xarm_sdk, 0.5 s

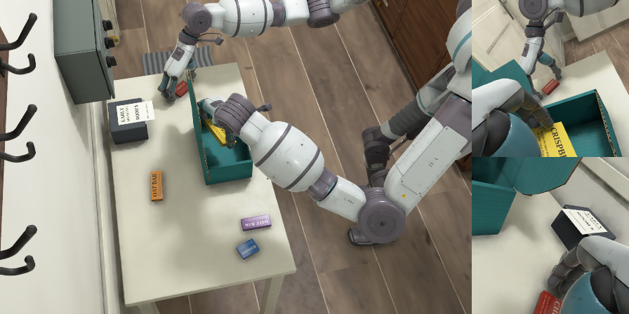R 818 -157 21, 1 1 -100, 69 72 1, 77, tips 21 9 153, 30 107 155, 6 106 154. L 695 102 132, 1 -1 -100, -47 88 -2, 97, tips 21 1 154, 30 -110 156, 6 -122 155. Base. Camera 713 953 1331, -4 -53 -85, -100 6 1
right.set_servo_cartesian([817.8, -156.5, 21.3, 179.4, 0.0, 136.4])
right.set_gripper_position(551)
right.move_thumb(21.3, 9.1, 153.2)
right.move_index(29.8, 106.8, 154.8)
right.move_middle(5.8, 106.5, 154.4)
left.set_servo_cartesian([694.9, 102.4, 131.7, -179.0, 0.2, -151.8])
left.set_gripper_position(693)
left.move_thumb(20.8, 1.3, 154.3)
left.move_index(30.2, -110.3, 155.6)
left.move_middle(5.9, -121.9, 154.6)
base.move(0.0, 0.0, 0.0)

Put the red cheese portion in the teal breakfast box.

right.set_servo_cartesian([817.6, -157.1, 19.6, 179.4, 0.0, 136.4])
right.set_gripper_position(434)
right.move_thumb(21.3, 16.6, 153.2)
right.move_index(29.7, 97.8, 154.8)
right.move_middle(5.8, 96.5, 154.5)
left.set_servo_cartesian([693.4, 101.4, 53.8, -179.1, 0.1, -151.8])
left.set_gripper_position(587)
left.move_thumb(20.7, -18.7, 156.3)
left.move_index(29.9, -104.0, 155.9)
left.move_middle(6.7, -107.0, 154.6)
base.move(0.0, -0.2, 0.0)
